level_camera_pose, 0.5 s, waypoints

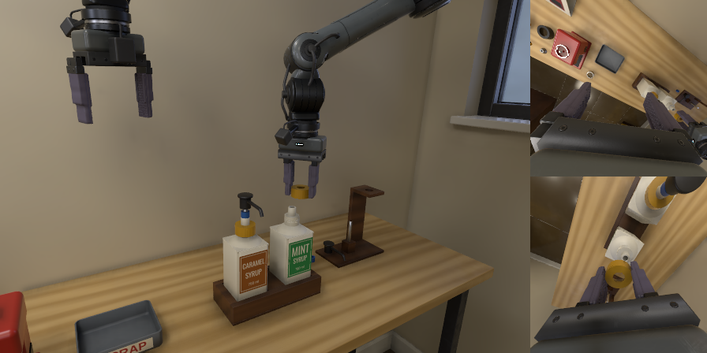R 83 234 722, 1 100 0, -93 1 36, 43. L -244 55 571, -1 100 3, 62 -2 78, 94. Base. Camera 485, 0 27 96, 100 -2 0
R521559431501600500407501536043 L439514393499600503562498578094 B500500500

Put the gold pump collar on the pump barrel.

R516564430500600500405500531037 L439514393500600504562498578094
